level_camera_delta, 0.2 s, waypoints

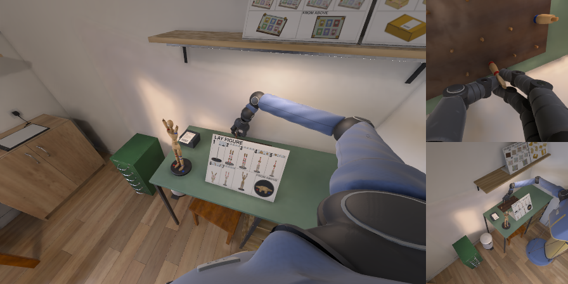R 185 705 827, -9 93 37, -76 -30 58, 0, tips 0 -6 174, 15 12 178, -15 2 174. Base. Head -22 44. Camera 780, 0 69 72, 100 0 0

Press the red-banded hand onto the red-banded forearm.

R500499501500500499500t500523487i500475489m500488494 B500500500
